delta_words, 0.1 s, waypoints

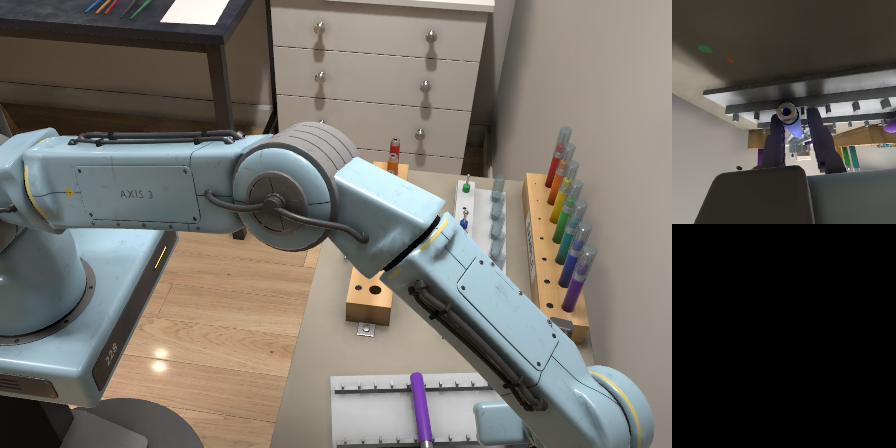R 233 659 398, 5 85 53, -100 8 -3, 23. Camera 684, 0 67 74, 100 -1 0

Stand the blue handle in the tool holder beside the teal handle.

R right 0 tipaway 0 close 23
